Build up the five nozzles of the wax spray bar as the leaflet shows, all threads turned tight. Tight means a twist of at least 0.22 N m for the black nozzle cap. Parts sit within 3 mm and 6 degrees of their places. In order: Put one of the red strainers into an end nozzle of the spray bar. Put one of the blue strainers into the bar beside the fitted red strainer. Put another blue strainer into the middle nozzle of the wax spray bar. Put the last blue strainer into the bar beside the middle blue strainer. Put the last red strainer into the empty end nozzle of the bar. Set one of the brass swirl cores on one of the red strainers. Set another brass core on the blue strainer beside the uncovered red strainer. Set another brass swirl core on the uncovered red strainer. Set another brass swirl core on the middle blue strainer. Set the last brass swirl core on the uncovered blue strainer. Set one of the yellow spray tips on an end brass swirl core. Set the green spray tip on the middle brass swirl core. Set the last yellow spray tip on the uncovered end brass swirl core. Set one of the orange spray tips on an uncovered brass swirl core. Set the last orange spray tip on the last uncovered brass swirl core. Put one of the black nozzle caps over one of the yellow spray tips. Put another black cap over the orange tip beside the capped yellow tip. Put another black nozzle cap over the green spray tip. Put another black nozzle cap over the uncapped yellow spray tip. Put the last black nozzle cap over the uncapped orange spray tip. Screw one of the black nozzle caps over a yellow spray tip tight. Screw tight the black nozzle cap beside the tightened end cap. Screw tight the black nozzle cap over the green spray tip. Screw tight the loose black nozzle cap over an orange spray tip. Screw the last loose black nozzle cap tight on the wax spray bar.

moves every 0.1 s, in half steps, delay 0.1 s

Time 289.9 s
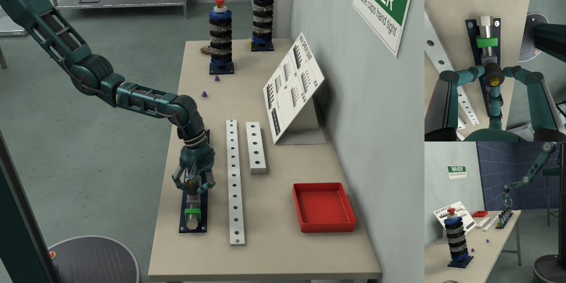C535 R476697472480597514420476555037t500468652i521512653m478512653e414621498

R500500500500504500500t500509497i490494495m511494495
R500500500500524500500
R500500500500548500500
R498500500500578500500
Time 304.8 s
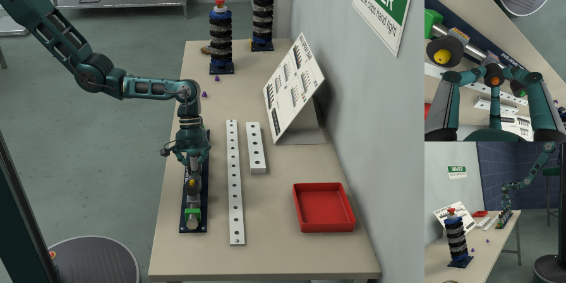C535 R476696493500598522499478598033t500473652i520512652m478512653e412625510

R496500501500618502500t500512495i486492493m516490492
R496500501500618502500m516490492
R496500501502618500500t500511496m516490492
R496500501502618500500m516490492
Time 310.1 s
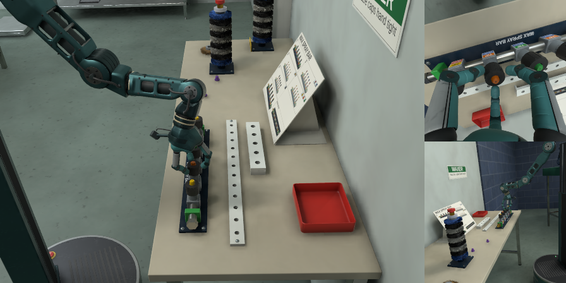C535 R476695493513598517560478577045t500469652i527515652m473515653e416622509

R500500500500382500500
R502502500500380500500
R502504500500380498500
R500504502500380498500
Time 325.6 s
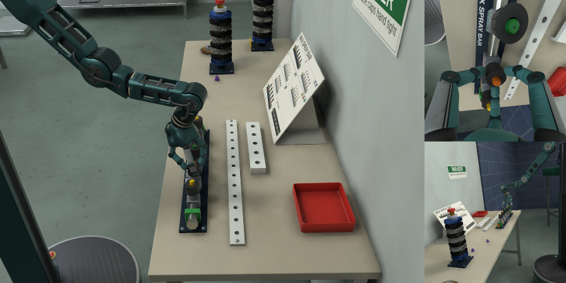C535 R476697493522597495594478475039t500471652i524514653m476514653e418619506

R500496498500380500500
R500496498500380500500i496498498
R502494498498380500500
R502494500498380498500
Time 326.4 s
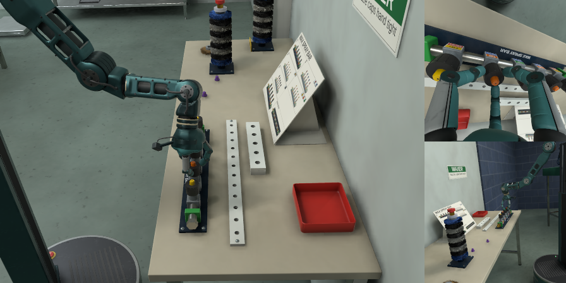C535 R476696493503598522514478597038t500470652i521512651m476514653e413624510

R500506500500380500500i499500500
R502506502500380498500
R500506502500390498500
R500502502500410498500i501500500
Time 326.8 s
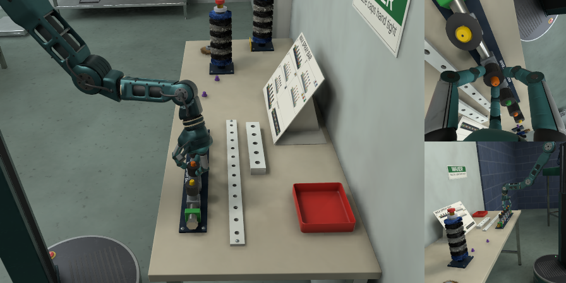C535 R476697493485598517437478574038t500470652i521512651m476514653e409627510

R500500500500440500500
R500500500500472500500
R500500500500492500500t500501499
Ri501500500
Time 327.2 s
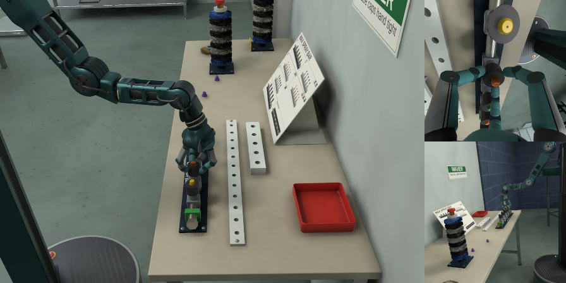C535 R476697493480598508410479538039t500470652i522513652m476514653e408628509

Rt500501500
R498500500500502500500t500498501i498499501m505497500
R498502500500506500500
R498502500500508500500i497498501
Ri496498500m500500499
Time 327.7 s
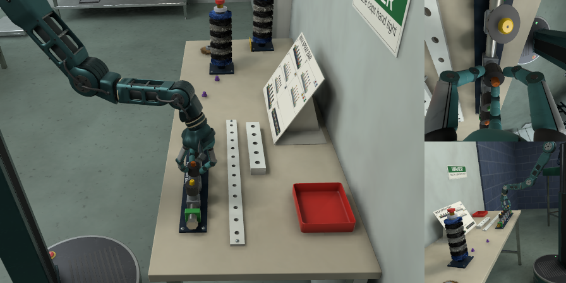C535 R476697493480598508411479540037t500469652i521512652m478513653e408628509

Rt500503499i496498498m505497498
Rt500509497i489494494m513493494
R502500500500510500500t500510497i488493494m514492494
R502500498500530500500t500511497i487492494m516491493
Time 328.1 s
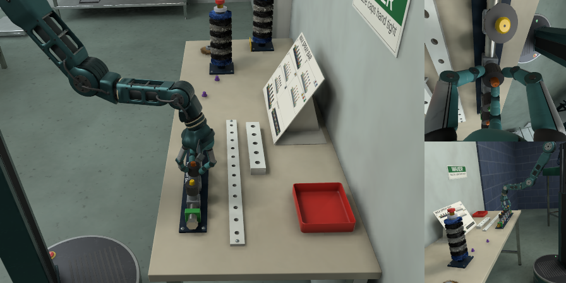C535 R476697493481598509412479541034t500470652i519511652m479512652e408628509

R502498498500550500500t500511496i486492493m517490492
R500498498500560500500t500513496i484491492m519489491
R500500498500558500500t500514495i482490490m521488489
R502500498500550500500t500512496i484491492m519489491
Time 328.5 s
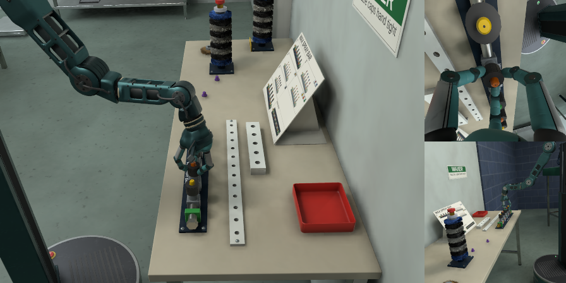C535 R476697493484598515428479566033t500471652i519511652m480512652e408628510

R501498496498542500500t500514495i482490491m521488489
R499498496498540502500t500516494i480489489m523487487
R499500496500540502500
R499500496500540500500
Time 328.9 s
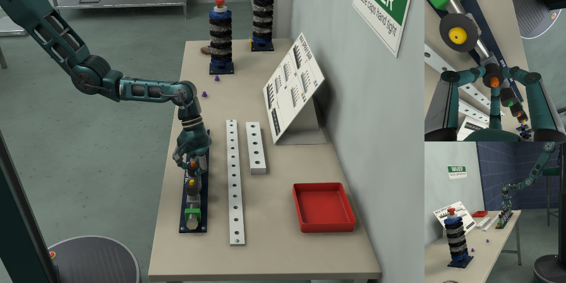C535 R476698493490598518452479585032t500471652i518511652m480512652e410627510

R499498496500540500500
R499498496500540502500
R499500496500540502500
R497500494500540502500
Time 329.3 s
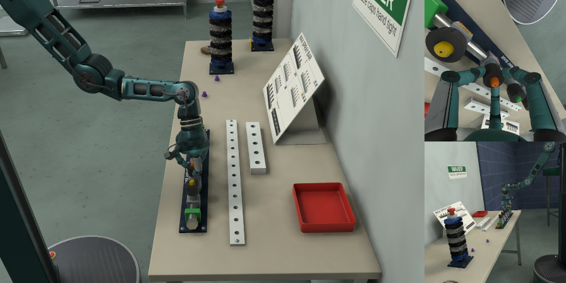C535 R476698494495598521477479595032t500471652i519511652m480512652e411626510

R497498494500534500500
R497498494500526500500
R500500498500490500500
hold
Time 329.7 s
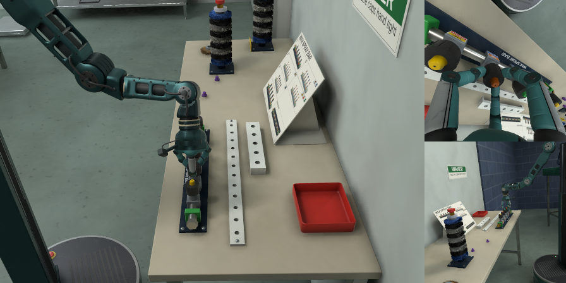C535 R476698494500598521498479598032t500472652i519511652m479512652e412625510

hold
R500500498
hold
R499500496500506502500
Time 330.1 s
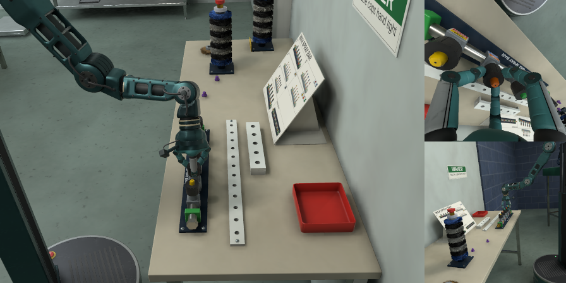C535 R476698494499598521491479597032t500472652i519511652m479512652e412625510

R499498494500516502500i480490489m524488487
R499498492500524502500i480490489m524488487
R499498494500528502500t500515494i480490489m524488486
R499498494500522500500i480490489m524488486
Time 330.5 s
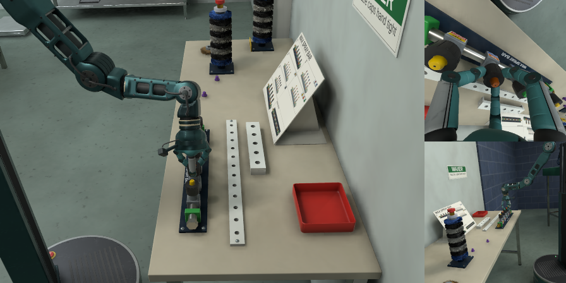C535 R476698494500598521500479598032t500472652i519511652m479512652e413625510

R499498494500512500500i480490489m524488486
Ri479490489m524488486
Ri479490489m524488486
Ri479490489m524488486
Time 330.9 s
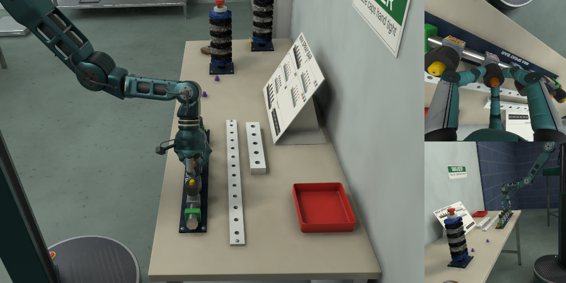C535 R476698494502598521508479597032t500472652i519511652m480512652e413624510

R500500498500500500500i479490489m525488486
Ri479491489m525488486
Ri479491489m525488486
Ri479491489m525488486
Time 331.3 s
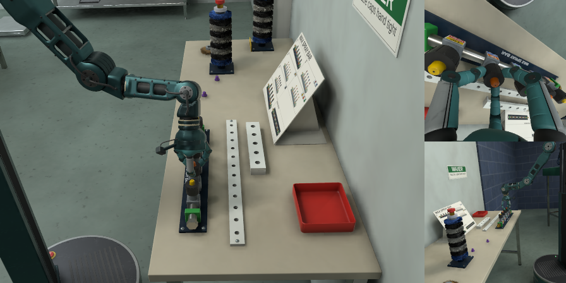C535 R476698494502598521507479598032t500472652i519511652m480512652e413624510

Rt500509497i487494494m516493493
Rt500502499i498499499m503499499
Rt500499500i501500500m499500500
Rt500498500i501500500m499501500
Rt500498500i501500500m499501500
Rt500497500i501501499m499501499
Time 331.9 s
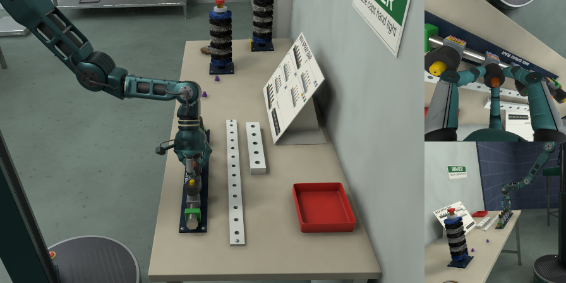C535 R476698493502598521508479597036t500471652i521512652m477513653e413624510

Rt500496500i507504499m494504499
Ri509505500
Rt500499501i506504501
hold
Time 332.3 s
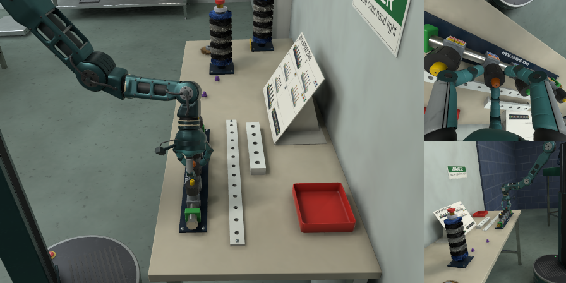C535 R476698493502598521508479597047t500466652i526515652m473516652e413624510

R500494500500498500500
R500482498500488502500
R500466500500472502500
R499448506500450500500
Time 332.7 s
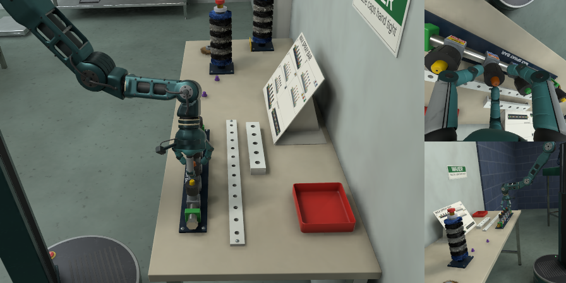C535 R476696493501598521505479598050t500467653i529517653m471517652e413625510

R500444524500428500500
R501458555500410500500
R503480577500398500500
R502500585500396500500
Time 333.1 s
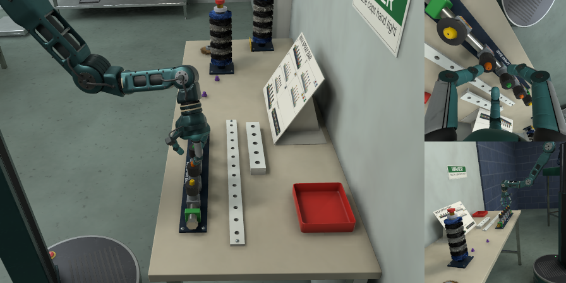C535 R476686498491598519461479589050t500467653i529517653m471517652e409627513

R503518575500402500500
R501538551502416500500
R500548524502434500500
R499542506502454500500
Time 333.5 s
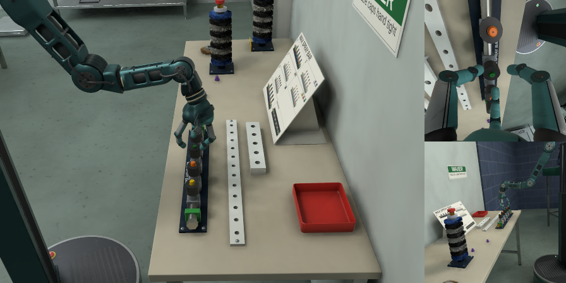C535 R477689513481598509413479544050t500467653i529517653m471517652e406629518

R500528500500472500500
R500514498500488500500
hold
hold
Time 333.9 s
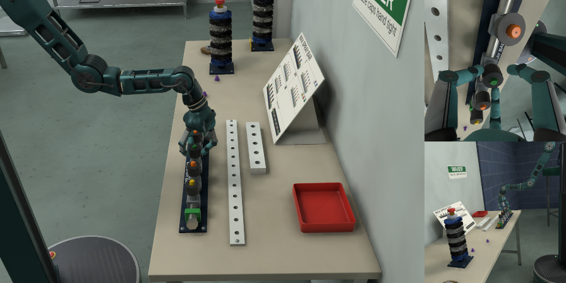C535 R476696513479598504405478522050t500467653i529517653m471517652e406629518

R500500502500504500500t500502500i498499500m501500500
R501500504500506500500t500505500i495497500m504498500
Rt500505500
R500500502t500505500i495497500m504498500
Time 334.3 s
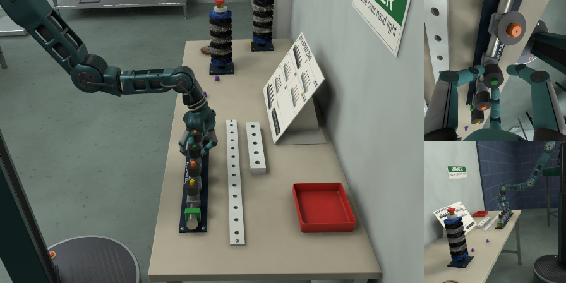C535 R477696514479598505405479524047t500469653i527516653m472516652e406629518

Rt500500499i495497500m504498501
Ri495497500
Rt500499500i495497500m504498500
R500500500500504500500i495497500m505497500
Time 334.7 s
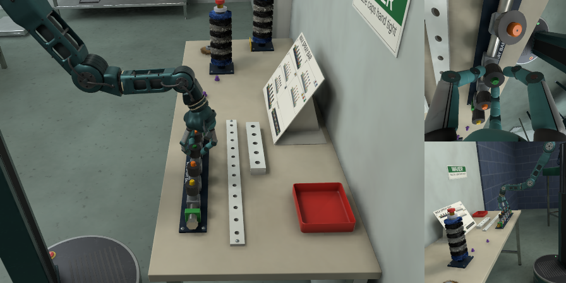C535 R477696514479598505406479525038t500470652i522512653m476514653e406629518

R500500500500522500500i500500499m505497499
R500500500500548500500t500504499i495497498m505497498
R500500498500578500500t500508497i490494495m509495495
R500500498500602500500t500509497i488493495m511494495
